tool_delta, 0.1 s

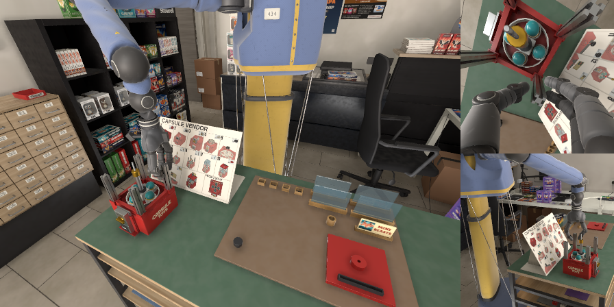R -256 457 602, 1 100 3, 6 -3 100, 28, tips 0 -26 177, 15 23 178, -15 26 178. Base. Camera 650, -1 55 84, 100 2 0

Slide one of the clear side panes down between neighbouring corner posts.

R500500497500500500501t500500500i500501500m500499500 B500500500
